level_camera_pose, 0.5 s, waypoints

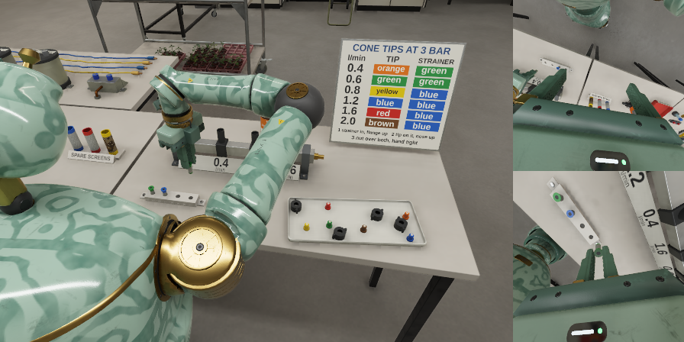R -195 544 658, 0 100 -1, 54 1 84, 15. L -482 302 513, 0 100 1, -100 0 5, 110. Base. Camera 674, -2 66 75, 100 4 0
R451636415500600499554501584015 L379576378500600501400500505110 B500500500

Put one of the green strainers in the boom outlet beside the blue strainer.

R469622452499600500554500584012
